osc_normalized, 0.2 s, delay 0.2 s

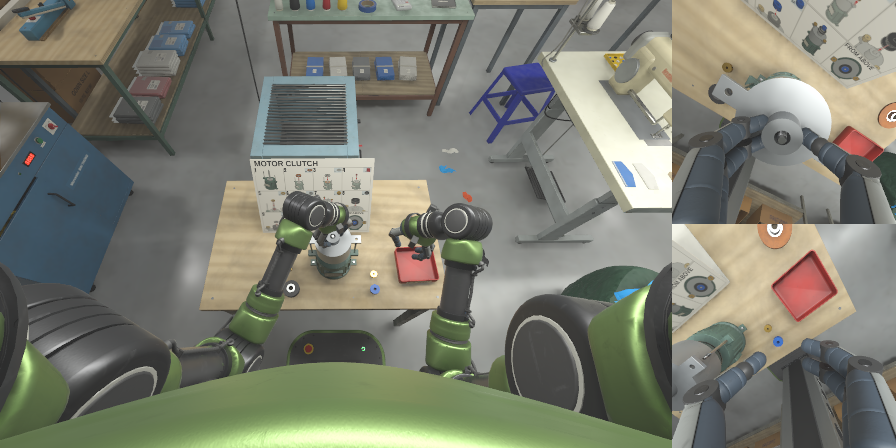R 381 -202 1004, 0 0 -100, -50 -87 0, 38, tips 0 -28 145, 12 27 146, -12 27 147. L 430 8 974, 1 0 -100, 51 -86 0, 31, tips 0 24 144, 12 -25 146, -12 -23 146. Base. Head 0 63. Camera 96 0 1714, 45 0 -89, 0 -100 0

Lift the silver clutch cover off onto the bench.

[0.000, 0.000, 0.000, 0.000, 0.000, 0.000, 0.40, 0.000, 0.000, 0.000, 0.000, 0.000, 0.000, 0.000, 0.000, 0.000, 0.001, -0.001, 0.181, 0.000, 0.000, 0.000, 0.75, 0.000, 0.000, 0.000, 0.000, 0.000, 0.000, 0.000, 0.000, 0.000, 0.000, 0.000, 0.000, 0.000, 0.000]
